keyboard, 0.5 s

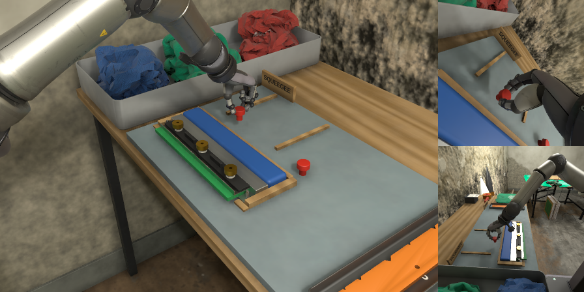R 32 508 894, 0 100 0, 83 0 56, 19, tips 13 23 104, 20 55 105, 5 55 105, -8 34 50. Base. Camera 582, -2 57 82, 100 3 0

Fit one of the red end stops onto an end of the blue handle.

> a24 r7 w1 x15 thumb 0 2 0 index 0 -2 -1 middle -1 -2 -1 ring 0 1 -1
